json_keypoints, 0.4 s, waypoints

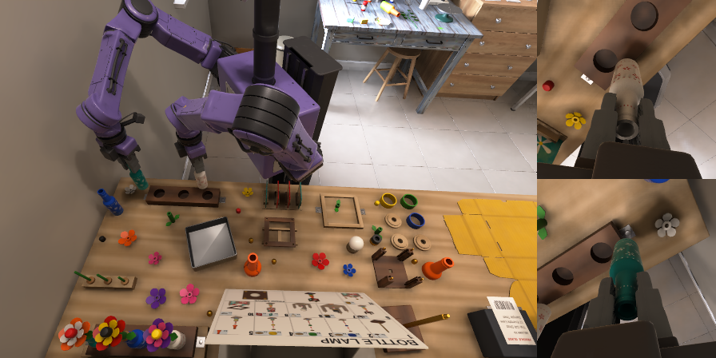R 482 -47 178, 0 0 -100, 63 -78 0, 21. L 299 31 163, 0 0 -100, 3 -100 0, 20. Base. Camera 385 578 833, -32 -48 -81, -87 49 5
{"right": {"points": [481.9, -46.6, 297.5, 469.5, -30.8, 177.5, 495.0, -62.4, 177.6]}, "left": {"points": [298.7, 30.6, 282.8, 299.3, 10.7, 162.7, 298.2, 51.1, 162.8]}, "base": [0.0, 0.0, 0.000]}

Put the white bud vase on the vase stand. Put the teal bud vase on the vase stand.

{"right": {"points": [481.7, -46.7, 297.8, 471.3, -33.2, 177.8, 493.0, -60.2, 177.9]}, "left": {"points": [297.2, 55.9, 277.1, 297.8, 39.1, 157.0, 296.8, 73.6, 157.2]}}
